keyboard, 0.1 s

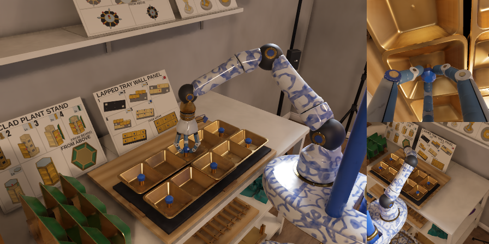R 20 727 1032, -1 100 -1, 6 -1 -100, 24, tips 0 -18 146, 17 10 145, -19 11 146. Base. Camera 810, 0 50 87, 100 -1 0

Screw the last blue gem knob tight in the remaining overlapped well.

> d1 f1 e12 x15
